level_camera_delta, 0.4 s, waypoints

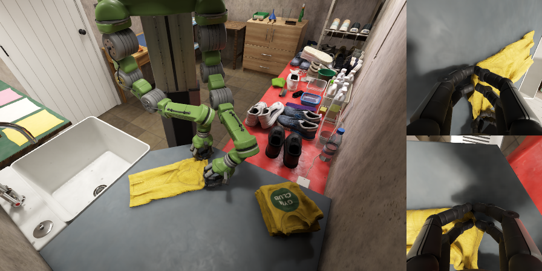R -41 746 630, -9 100 -2, 95 9 30, 0, tips 19 -10 142, 18 6 140, -18 9 141, -18 -9 141. L -11 723 470, -57 82 -2, -82 -56 9, 0, tips 18 4 147, 18 -5 148, -18 -8 145, -18 8 145. Base. Camera 1621, -3 69 72, 100 5 0

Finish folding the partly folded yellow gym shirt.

R498500499500500500521t500492505i500512507m500511507r500488507 L500500500t500473482i500541469m500534478r500465476 B500500500
